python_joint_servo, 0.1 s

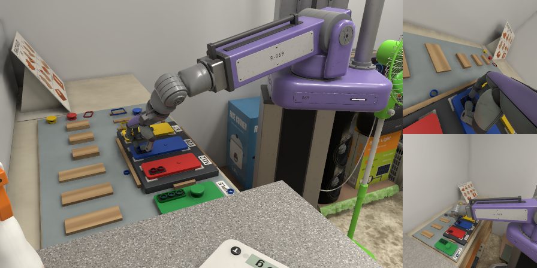R joints 57 78 17 -37 -64 76, 274 -510 50, 0 0 -100, -50 -86 0, 0, tips 18 35 105, 19 59 104, 7 32 72, -8 29 66, -17 31 59. Torso joints 696. Base. Camera 1094 -257 526, -89 -8 -45, -9 100 0
arm.servo_j([0.988, 1.356, 0.017, -0.644, -1.124, 1.328])
arm.gripper.move(0.000)
arm.move_thumb(0.018, 0.035, 0.105)
arm.move_index(0.019, 0.059, 0.104)
arm.move_middle(0.007, 0.032, 0.072)
arm.move_ring(-0.008, 0.029, 0.066)
arm.move_little(-0.017, 0.031, 0.059)
torso.move(0.696)
base.move(0.000, 0.000, 0.000)

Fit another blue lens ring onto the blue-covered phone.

arm.servo_j([0.989, 1.351, 0.017, -0.646, -1.118, 1.330])
arm.move_thumb(0.018, 0.038, 0.102)
arm.move_index(0.020, 0.054, 0.101)
arm.move_middle(0.007, 0.032, 0.073)
arm.move_ring(-0.008, 0.029, 0.064)
arm.move_little(-0.016, 0.031, 0.060)
